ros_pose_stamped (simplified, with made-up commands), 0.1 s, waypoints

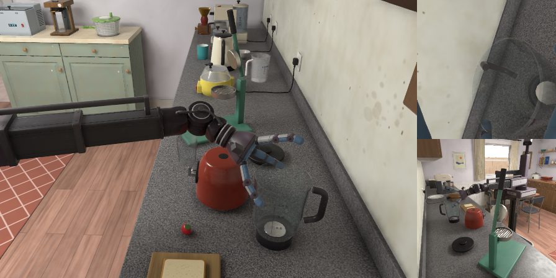R 4 -915 222, -53 -76 -36, 21 30 -93, 142, tips 0 -100 134, 83 48 137, -83 48 137. Camera -603 -652 692, 85 -11 -51, -13 -99 1
pose: {position: {x: 0.0041, y: -0.9146, z: 0.2222}, orientation: {x: -0.249, y: -0.787, z: 0.539, w: 0.168}}
gripper: {position: 0.1421}
thumb: {thumb_x: 0.0000, thumb_y: -0.1000, thumb_z: 0.1343}
index: {index_x: 0.0833, index_y: 0.0481, index_z: 0.1373}
middle: {middle_x: -0.0833, middle_y: 0.0481, middle_z: 0.1373}

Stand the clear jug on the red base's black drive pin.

pose: {position: {x: 0.0016, y: -0.9183, z: 0.2157}, orientation: {x: -0.250, y: -0.792, z: 0.531, w: 0.167}}
thumb: {thumb_x: 0.0000, thumb_y: -0.1007, thumb_z: 0.1337}
index: {index_x: 0.0868, index_y: 0.0499, index_z: 0.1348}
middle: {middle_x: -0.0868, middle_y: 0.0499, middle_z: 0.1348}
